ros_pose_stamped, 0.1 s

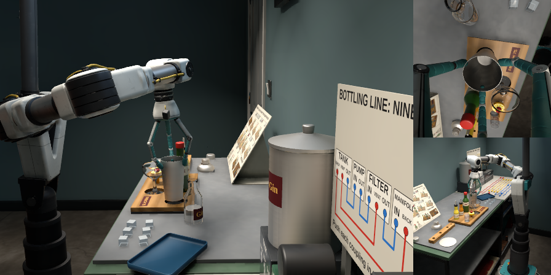R 482 -82 164, 9 3 -100, -92 38 -7, 68, tips 0 -40 199, 36 21 199, -35 21 199. Base. Camera 615 -1276 481, -2 98 -19, 100 2 -2
pose: {position: {x: 0.4822, y: -0.0823, z: 0.1640}, orientation: {x: -0.555, y: 0.831, z: -0.013, w: 0.044}}
gripper: {position: 0.0684}
thumb: {thumb_x: 0.0000, thumb_y: -0.0398, thumb_z: 0.1985}
index: {index_x: 0.0359, index_y: 0.0213, index_z: 0.1990}
middle: {middle_x: -0.0346, middle_y: 0.0206, middle_z: 0.1990}
base: {forward: 0.0000, left: 0.0000, turn_left: 0.000}

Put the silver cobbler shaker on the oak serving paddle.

pose: {position: {x: 0.4833, y: -0.0834, z: 0.1619}, orientation: {x: -0.555, y: 0.831, z: -0.013, w: 0.044}}
gripper: {position: 0.0535}
thumb: {thumb_x: 0.0000, thumb_y: -0.0198, thumb_z: 0.1946}
index: {index_x: 0.0073, index_y: 0.0041, index_z: 0.1911}
middle: {middle_x: -0.0066, middle_y: 0.0036, middle_z: 0.1913}
base: {forward: 0.0000, left: -0.0002, turn_left: 0.000}
